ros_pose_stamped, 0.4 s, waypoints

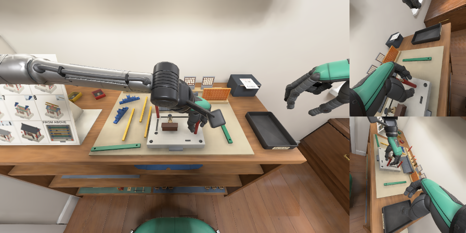R 419 -330 188, 2 1 -100, 64 77 2, 31, tips 15 24 124, 24 69 125, 6 70 125, -10 40 66, -21 39 60. L 443 -74 80, 0 -3 -100, -69 72 -2, 24, tips 15 -28 124, 24 -66 125, 7 -67 125, -10 -41 66, -21 -39 59. Base. Head 0 33. Camera 196 0 390, 68 0 -73, 0 -100 0
right_pose: {position: {x: 0.4188, y: -0.3302, z: 0.1877}, orientation: {x: 0.342, y: 0.940, z: 0.006, w: 0.007}}
right_gripper: {position: 0.0306}
right_thumb: {thumb_x: 0.0147, thumb_y: 0.0238, thumb_z: 0.1244}
right_index: {index_x: 0.0236, index_y: 0.0690, index_z: 0.1254}
right_middle: {middle_x: 0.0061, middle_y: 0.0696, middle_z: 0.1249}
right_ring: {ring_x: -0.0095, ring_y: 0.0398, ring_z: 0.0663}
right_little: {little_x: -0.0214, little_y: 0.0394, little_z: 0.0595}
left_pose: {position: {x: 0.4425, y: -0.0740, z: 0.0797}, orientation: {x: 0.372, y: -0.928, z: 0.011, w: 0.006}}
left_gripper: {position: 0.0239}
left_thumb: {thumb_x: 0.0151, thumb_y: -0.0275, thumb_z: 0.1245}
left_index: {index_x: 0.0240, index_y: -0.0663, index_z: 0.1252}
left_middle: {middle_x: 0.0066, middle_y: -0.0665, middle_z: 0.1251}
left_ring: {ring_x: -0.0097, ring_y: -0.0405, ring_z: 0.0656}
left_little: {little_x: -0.0212, little_y: -0.0393, little_z: 0.0592}
base: {forward: 0.0000, left: 0.0000, turn_left: 0.000}
head: {pan: 0.000, tilt: 0.570}

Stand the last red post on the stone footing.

right_pose: {position: {x: 0.4187, y: -0.3303, z: 0.1878}, orientation: {x: 0.342, y: 0.940, z: 0.006, w: 0.007}}
right_thumb: {thumb_x: 0.0149, thumb_y: 0.0244, thumb_z: 0.1244}
right_index: {index_x: 0.0236, index_y: 0.0692, index_z: 0.1254}
right_middle: {middle_x: 0.0061, middle_y: 0.0700, middle_z: 0.1249}
right_ring: {ring_x: -0.0096, ring_y: 0.0403, ring_z: 0.0658}
right_little: {little_x: -0.0213, little_y: 0.0394, little_z: 0.0596}
left_pose: {position: {x: 0.4484, y: -0.0682, z: 0.1360}, orientation: {x: 0.384, y: -0.923, z: 0.012, w: 0.006}}
left_gripper: {position: 0.0266}
left_thumb: {thumb_x: 0.0151, thumb_y: -0.0255, thumb_z: 0.1245}
left_index: {index_x: 0.0240, index_y: -0.0683, index_z: 0.1252}
left_middle: {middle_x: 0.0066, middle_y: -0.0685, middle_z: 0.1251}
left_ring: {ring_x: -0.0097, ring_y: -0.0398, ring_z: 0.0662}
left_little: {little_x: -0.0212, little_y: -0.0393, little_z: 0.0597}
base: {forward: 0.0000, left: -0.0001, turn_left: 0.000}
head: {pan: -0.001, tilt: 0.569}
